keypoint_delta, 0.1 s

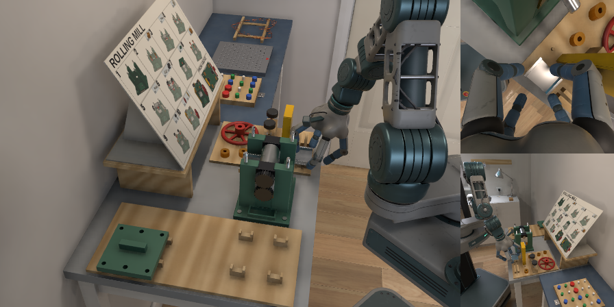R 225 814 993, -29 96 5, 20 1 98, 69, tips 0 -44 158, 44 0 158, 0 44 157, -44 0 158. Base. Camera 849, 0 63 77, 100 0 0

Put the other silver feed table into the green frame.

R500502500498500497500500505t500500500i500500500m500501501r501500499 B500500500
